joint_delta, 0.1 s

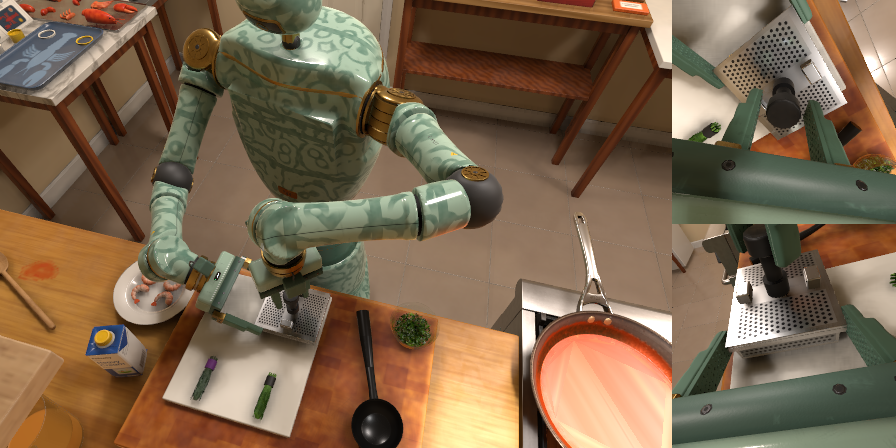R joints 59 -3 -45 71 -113 82 -81, 489 173 1001, -21 90 -38, 97 22 0, 103. L joints 120 47 -104 105 -109 107 -104, 476 225 1058, 0 0 -100, -81 58 0, 41. Torso joints 308. Base. Camera 754 462 1740, -54 -28 -79, -47 88 1

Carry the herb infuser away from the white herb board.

R500500500499500500499490 L480503525499480519784500 B500500500
